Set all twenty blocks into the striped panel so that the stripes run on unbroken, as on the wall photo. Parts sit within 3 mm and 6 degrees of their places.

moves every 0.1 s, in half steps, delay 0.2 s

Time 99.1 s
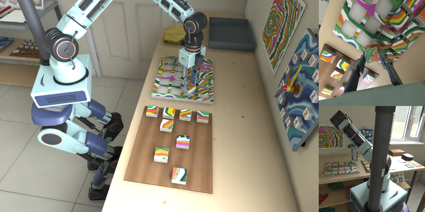C544 R531655442500600500573500569047e461554486

R486508631501450502500
R486512628500452500500
R489516615500458500500
R489516597503468500500e480512528
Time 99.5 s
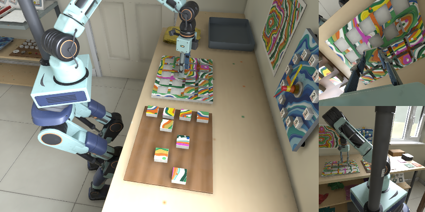C544 R528656471500600500541501591047e451552495

R492512565503482500500e487510522
R496506535502492499500e494504511
R499502514e498500501
R498502504501498502500
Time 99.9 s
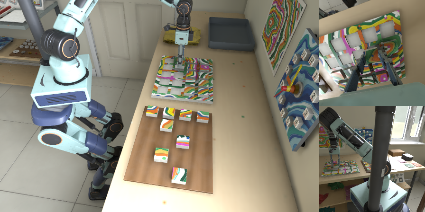C544 R526659491500600499518501598047e446554501

R500500500
R502500499500500500500
hold
R502510499499502498500
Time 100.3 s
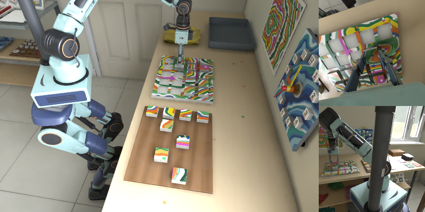C544 R526660493499600500516500599047e446554501

R502520499
R502526499
R502524499
R500516500
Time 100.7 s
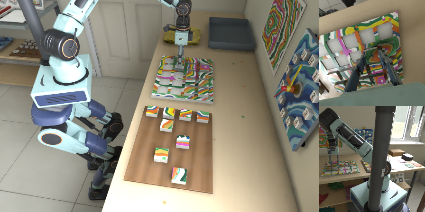C544 R526662493500600499517501598047e446555502

R500510500499500498510
R500504500499500498504
hold
hold
